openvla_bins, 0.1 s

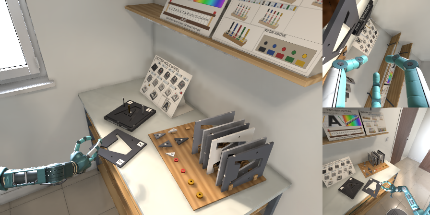R -311 166 1084, 38 -60 70, -12 -78 -61, 50, tips 0 -33 152, 29 17 153, -29 17 152. Base. Camera 1713, 1 -83 -55

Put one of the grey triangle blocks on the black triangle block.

128 128 128 128 128 128 87 128 128 128 128 128 128 128 128 128 149 128 128
